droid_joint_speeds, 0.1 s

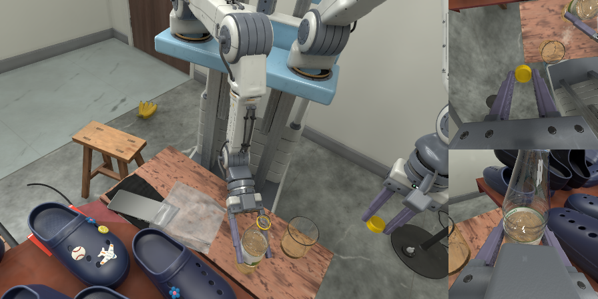R joints -44 79 97 10 -64 -1, 742 214 782, 76 53 -37, 57 -82 0, 57. L joints 30 34 102 0 44 136, 664 405 956, 0 0 -100, -26 -97 0, 30. Torso joints 730. Camera 1042 178 1382, -69 -18 -70, -37 92 12

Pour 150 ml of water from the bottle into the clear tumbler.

[0.00, 0.00, 0.00, 0.00, 0.00, 0.00, 0.32, 0.00, 0.00, 0.00, 0.00, 0.00, 0.00, 0.74, 0.000]
